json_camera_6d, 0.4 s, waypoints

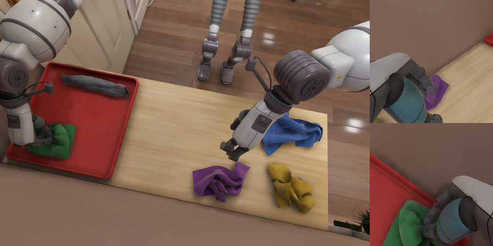R -479 48 704, -8 26 96, -16 95 -27, 0, tips 23 49 153, 30 66 155, 5 57 152. L 138 39 612, -18 21 96, 40 -88 27, 44, tips 21 -26 153, 30 -90 155, 6 -90 154. Base. Camera 765, 3 -29 -96
{"right": {"position": [-0.479, 0.048, 0.704], "rotation": [0.984, 0.175, 0.030, -0.160, 0.949, -0.270], "gripper": 0.000, "thumb": [0.023, 0.049, 0.153], "index": [0.030, 0.066, 0.155], "middle": [0.005, 0.057, 0.152]}, "left": {"position": [0.138, 0.039, 0.612], "rotation": [-0.900, -0.429, -0.077, 0.395, -0.878, 0.269], "gripper": 0.044, "thumb": [0.021, -0.026, 0.153], "index": [0.030, -0.090, 0.155], "middle": [0.006, -0.090, 0.154]}, "base": [0.000, 0.000, 0.000]}

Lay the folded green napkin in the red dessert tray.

{"right": {"position": [-0.479, 0.037, 0.725], "rotation": [0.987, 0.159, 0.026, -0.146, 0.947, -0.286], "gripper": 0.000, "thumb": [0.026, 0.084, 0.137], "index": [0.028, 0.041, 0.143], "middle": [0.007, 0.051, 0.149]}, "left": {"position": [0.138, 0.040, 0.612], "rotation": [-0.900, -0.429, -0.077, 0.395, -0.878, 0.269], "gripper": 0.044, "thumb": [0.021, -0.025, 0.153], "index": [0.030, -0.090, 0.155], "middle": [0.006, -0.090, 0.155]}, "base": [0.000, 0.000, 0.000]}
